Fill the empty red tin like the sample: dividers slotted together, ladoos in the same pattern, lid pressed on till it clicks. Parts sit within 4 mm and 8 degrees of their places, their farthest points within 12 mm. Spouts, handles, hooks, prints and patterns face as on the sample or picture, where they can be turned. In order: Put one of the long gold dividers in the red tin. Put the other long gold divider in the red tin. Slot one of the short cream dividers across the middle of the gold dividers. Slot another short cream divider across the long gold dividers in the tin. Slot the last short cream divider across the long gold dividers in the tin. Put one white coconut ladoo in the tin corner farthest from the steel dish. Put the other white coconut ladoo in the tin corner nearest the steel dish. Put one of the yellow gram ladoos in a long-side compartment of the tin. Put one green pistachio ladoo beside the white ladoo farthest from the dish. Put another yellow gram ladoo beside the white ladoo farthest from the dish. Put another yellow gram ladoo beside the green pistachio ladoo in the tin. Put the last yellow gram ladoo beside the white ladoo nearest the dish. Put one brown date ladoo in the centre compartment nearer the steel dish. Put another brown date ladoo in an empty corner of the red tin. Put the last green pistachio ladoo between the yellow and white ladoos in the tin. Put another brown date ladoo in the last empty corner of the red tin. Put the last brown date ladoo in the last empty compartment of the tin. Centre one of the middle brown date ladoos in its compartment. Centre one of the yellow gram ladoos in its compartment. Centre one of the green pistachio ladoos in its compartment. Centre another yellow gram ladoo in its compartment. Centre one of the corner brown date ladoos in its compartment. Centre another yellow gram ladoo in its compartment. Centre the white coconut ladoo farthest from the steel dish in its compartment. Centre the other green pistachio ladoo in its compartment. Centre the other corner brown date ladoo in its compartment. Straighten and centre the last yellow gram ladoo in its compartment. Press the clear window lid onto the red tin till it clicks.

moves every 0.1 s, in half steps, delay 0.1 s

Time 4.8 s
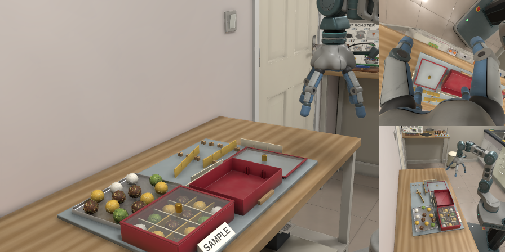C517 R590574520500600500416500446160t500407658i593500658m500593658r407500658e610518453

hold
B501500505
B505500518
R498500500 B510500535
B514501550
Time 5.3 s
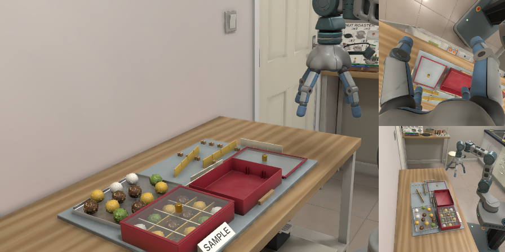C517 R586574521500600500418500443160t500407658i593500658m500593658r407500658e608518454

R496500501 B517501560
B519501564
B519501563
B517501559
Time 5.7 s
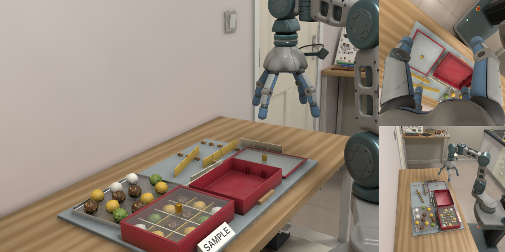C517 R557574522500600500430500429160t500407658i593500658m500593658r407500658e593518460

R500498498 B514501550
B511501536
R502500500 B506500520
hold
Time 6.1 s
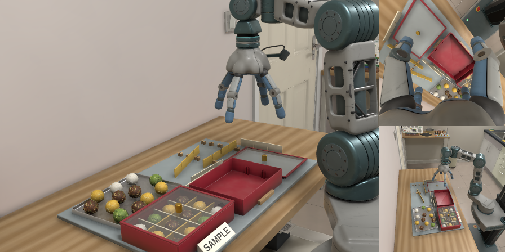C517 R535574519500600500441500419160t500407658i593500658m500593658r407500658e578518463

R506500501
hold
hold
hold
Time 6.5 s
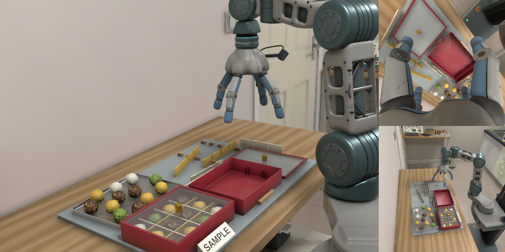C517 R536574519500600500441500419160t500407658i593500658m500593658r407500658e578518463

R497508513500518500500t500504500i496500500m500496500r504500500e514508528
R491518526500540500500t500512500i488500500m500488500r512500500e517518550
R490528537500554500500t500512500e510526553
R483532543500562500500t500511499i489500499m500489499r511500499
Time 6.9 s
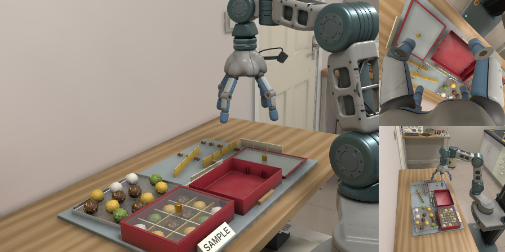C517 R535576523500600500427500432151t500415658i586500658m500586658r414500658e580519469

R481534543500566502500t500511499i489500499m500490499r510500499
R484534547500568502500t500512500i489500500m500489500r511500500
R486532546500568502500t500513500i488500500m500488500r512500500
R483530545502566500500t500513500i488500500m500488500r512500500e481538535
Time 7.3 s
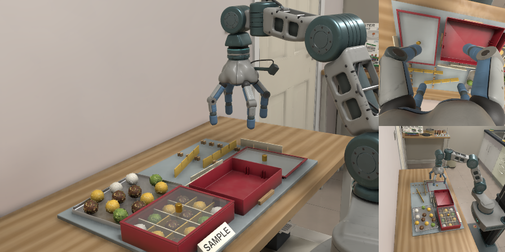C517 R531583533500600499403500475124t500430657i572500657m500573657r427500657e577526478

R483530545502566500500t500512500i488500500m500488500r512500500e479540535
R485530544502568500500t500512500i488500500m500488500r512500500e477538534
R484530547502568500500t500512500i488500500m500488500r512500500e474534532
R482530547500566500500t500512500i488500500m500488500r512500500e467524528
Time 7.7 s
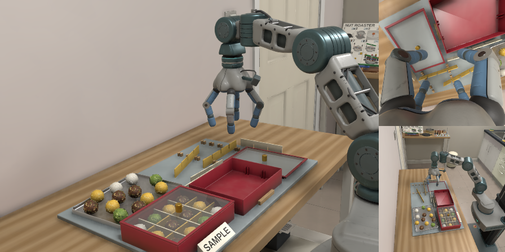C517 R528590542500600500403500525094t500446657i558500658m500558658r442500658e572533485

R484530547500566500500t500512500i488500500m500488500r512500500
R483532545502566500500t500512500i488500500m500488500r512500500e467512526
R485534544502566502500t500512500i488500500m500488500r512500500e473514526
R485532544502566502500t500512500i488500500m500488500r512500500e474518530
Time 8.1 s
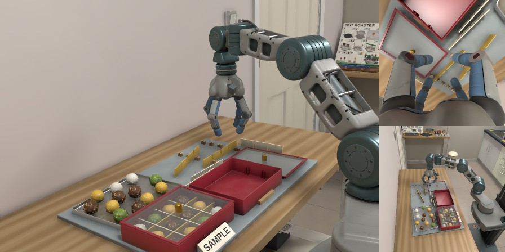C517 R524597552501600500427501569064t500461657i544500658m500544658r456500658e565538492

R483532545500566500500t500512500i488500500m500488500r512500500
R483530543500564500500t500512500i488500500m500488500r512500500
R487526534502552502500t500505500i487500500m500487500r513500500e476518524
R491518526502538502500t500505500i488500500m500488500r512500500e482504512
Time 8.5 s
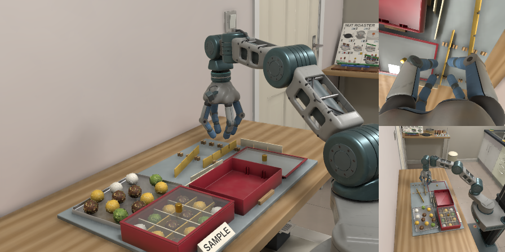C517 R521604561501600499467501594035t500476658i530500658m500530658r470500658e559544499

R495508515502522500500t500504499i495500498m500495498r505500498e485500505
R497504507500512500500t500515494i484500491m500484491r516500491e493500504
Rt500504498i493500497m500493497r507500497
Rt500508496i484500493m500484493r516500493
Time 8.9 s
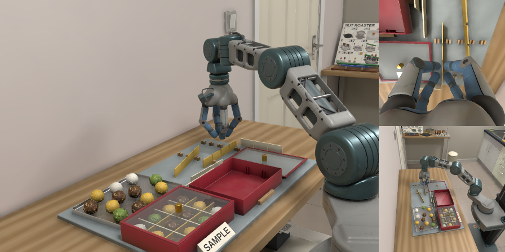C517 R521606564500600500482500598011t500486654i516500653m500516653r484500653e556544502

Rt500510494i480500489m500480489r520500489
Rt500496502i506500503m500506503r494500503
R500502500t500491505i511500506m500510506r489500506
R498516498t500495503i506500504m500505504r494500504
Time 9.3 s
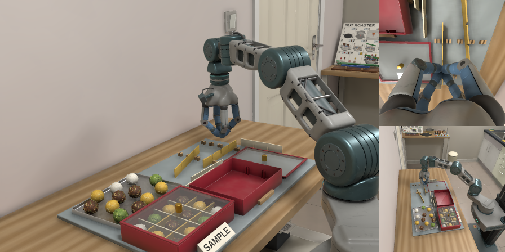C517 R520606564500600500482500598008t500486654i512500653m500513653r488500653e556544501

R496530499t500501500i499500500m500499500r501500500
R496536499t500499500i502500501m500502501r498500501
R496538499500498500500t500498501
R498534498
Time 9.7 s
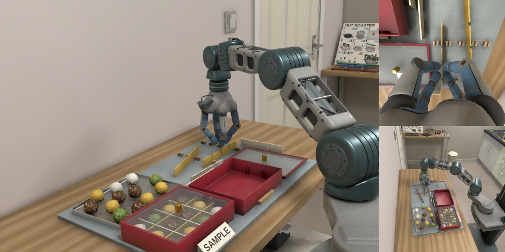C517 R520612564500600500482500598016t500482656i517500656m500517656r483500656e556545502

R500530500i502500501
R502524500r499500501
R500522500
hold
